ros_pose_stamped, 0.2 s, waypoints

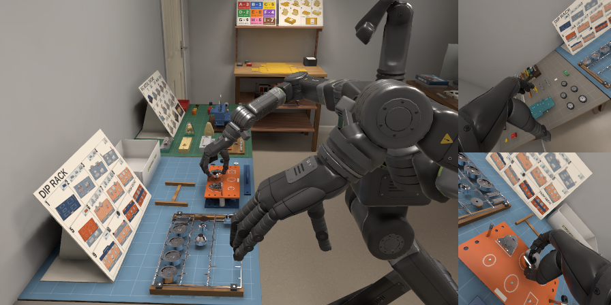R 452 -285 81, 0 0 -100, 96 27 0, 40, tips 15 18 125, 24 73 125, 6 72 126, -10 42 57, -22 42 52. L 304 472 371, 0 0 -100, -100 0 0, 96, tips 15 12 123, 21 -106 124, 4 -106 125, -13 -107 122, -28 -104 102. Base. Camera 365 869 687, 3 -91 -42, -100 -3 0
right_pose: {position: {x: 0.4517, y: -0.2846, z: 0.0809}, orientation: {x: -0.606, y: -0.796, z: -0.002, w: 0.000}}
right_gripper: {position: 0.0396}
right_thumb: {thumb_x: 0.0154, thumb_y: 0.0179, thumb_z: 0.1246}
right_index: {index_x: 0.0235, index_y: 0.0728, index_z: 0.1253}
right_middle: {middle_x: 0.0062, middle_y: 0.0721, middle_z: 0.1255}
right_ring: {ring_x: -0.0100, ring_y: 0.0423, ring_z: 0.0568}
right_little: {little_x: -0.0220, little_y: 0.0415, little_z: 0.0517}
left_pose: {position: {x: 0.3039, y: 0.4723, z: 0.3709}, orientation: {x: -0.708, y: 0.707, z: -0.002, w: 0.001}}
left_gripper: {position: 0.0960}
left_thumb: {thumb_x: 0.0150, thumb_y: 0.0120, thumb_z: 0.1231}
left_index: {index_x: 0.0211, index_y: -0.1056, index_z: 0.1242}
left_middle: {middle_x: 0.0040, middle_y: -0.1062, middle_z: 0.1253}
left_ring: {ring_x: -0.0126, ring_y: -0.1069, ring_z: 0.1215}
left_little: {little_x: -0.0282, little_y: -0.1044, little_z: 0.1022}
base: {forward: 0.0000, left: 0.0000, turn_left: 0.000}

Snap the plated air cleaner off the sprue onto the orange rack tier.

right_pose: {position: {x: 0.4521, y: -0.2846, z: 0.0736}, orientation: {x: -0.605, y: -0.796, z: -0.002, w: -0.001}}
right_gripper: {position: 0.0241}
right_thumb: {thumb_x: 0.0152, thumb_y: 0.0260, thumb_z: 0.1234}
right_index: {index_x: 0.0229, index_y: 0.0684, index_z: 0.1244}
right_middle: {middle_x: 0.0062, middle_y: 0.0688, middle_z: 0.1246}
right_ring: {ring_x: -0.0101, ring_y: 0.0423, ring_z: 0.0567}
right_little: {little_x: -0.0217, little_y: 0.0415, little_z: 0.0518}
left_pose: {position: {x: 0.3041, y: 0.4725, z: 0.3708}, orientation: {x: -0.708, y: 0.707, z: -0.002, w: 0.001}}
base: {forward: 0.0000, left: -0.0001, turn_left: 0.000}
